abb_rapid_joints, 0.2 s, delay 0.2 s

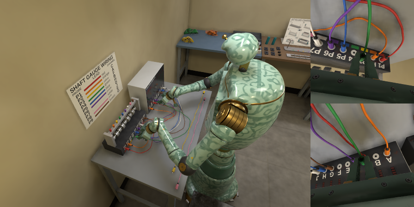R joints 34 21 -52 97 30 -94 90, 534 -135 69, 64 -9 -76, 15 99 1, 13. L joints 27 31 -40 102 33 -89 78, 534 236 74, 63 12 -76, -17 98 2, 13. Torso joints 424. Base. Camera 121 799 1014, 32 -65 -68, -92 -40 -5
T_ROB_R: MoveAbsJ [33.8,20.9,-52.1,96.9,30.1,-94.2,89.7], vmax, fine, tool0;
T_ROB_R: g_MoveTo 12.7;
T_ROB_L: MoveAbsJ [26.6,30.6,-39.6,102.0,32.7,-88.9,78.0], vmax, fine, tool0;
T_ROB_L: g_MoveTo 12.7;
Set_torso [424.3];
Set_base [0.0,0.0,0.0];

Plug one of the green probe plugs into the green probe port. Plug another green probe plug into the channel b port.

T_ROB_R: MoveAbsJ [36.8,20.5,-56.0,94.0,31.1,-86.0,81.5], vmax, fine, tool0;
T_ROB_R: g_MoveTo 0.0;
T_ROB_L: MoveAbsJ [29.2,32.2,-42.6,98.7,35.1,-79.4,68.2], vmax, fine, tool0;
T_ROB_L: g_MoveTo 0.0;
Set_base [-0.2,0.0,0.0];
